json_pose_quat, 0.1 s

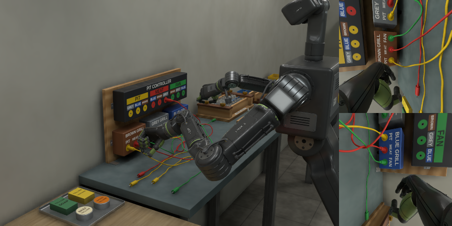R 600 -346 134, 37 -61 -70, 86 51 1, 9, tips 17 30 106, 18 64 108, 6 43 74, -10 40 66, -22 39 59. L 559 286 77, 35 63 -69, -88 47 -3, 8, tips 17 -30 106, 18 -64 108, 6 -43 74, -10 -40 66, -22 -39 59. Base. Camera -276 1438 653, 50 -82 -28, -85 -52 0
{"right": {"position": [0.600, -0.346, 0.134], "rotation": [0.337, 0.460, 0.800, -0.186], "gripper": 0.009, "thumb": [0.017, 0.030, 0.106], "index": [0.018, 0.064, 0.108], "middle": [0.006, 0.043, 0.074], "ring": [-0.010, 0.040, 0.066], "little": [-0.022, 0.039, 0.059]}, "left": {"position": [0.559, 0.286, 0.077], "rotation": [0.341, -0.479, 0.785, 0.192], "gripper": 0.008, "thumb": [0.017, -0.030, 0.106], "index": [0.018, -0.064, 0.108], "middle": [0.006, -0.043, 0.074], "ring": [-0.010, -0.040, 0.066], "little": [-0.022, -0.039, 0.059]}, "base": [0.000, 0.000, 0.000]}

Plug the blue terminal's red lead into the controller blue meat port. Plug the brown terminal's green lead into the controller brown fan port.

{"right": {"position": [0.607, -0.398, 0.103], "rotation": [0.319, 0.528, 0.757, -0.215], "gripper": 0.008, "thumb": [0.018, 0.029, 0.106], "index": [0.018, 0.064, 0.107], "middle": [0.006, 0.043, 0.075], "ring": [-0.010, 0.040, 0.065]}, "left": {"position": [0.553, 0.304, 0.065], "rotation": [0.318, -0.551, 0.737, 0.227], "index": [0.018, -0.063, 0.108], "little": [-0.021, -0.039, 0.059]}}
